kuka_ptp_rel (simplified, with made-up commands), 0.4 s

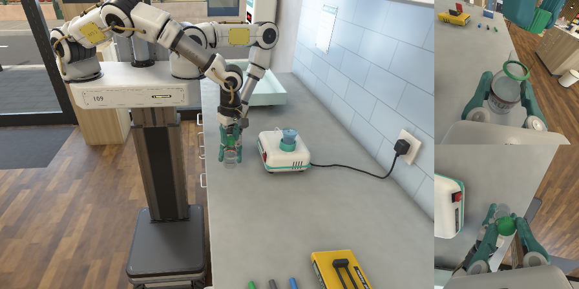R joints -52 61 25 70 -28 54 -131, 263 300 1049, 0 0 -100, 54 -84 0, 28. L joints 107 83 8 126 -103 -57 154, 244 304 956, 95 -18 -26, -19 -98 1, 46. Torso joints 848. Camera 950 210 1496, -82 6 -56, 8 100 -1

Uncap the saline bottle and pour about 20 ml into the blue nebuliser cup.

R: PTP_REL {A1 -0.40, A2 -0.41, A3 -0.71, A4 -0.06, A5 0.94, A6 0.12, A7 -0.51}
R: GRIP(17.9)
L: PTP_REL {A1 1.31, A2 -13.16, A3 -10.20, A4 6.45, A5 1.29, A6 -13.61, A7 2.38}
L: GRIP(37.0)
SET_torso({t1 1.3})
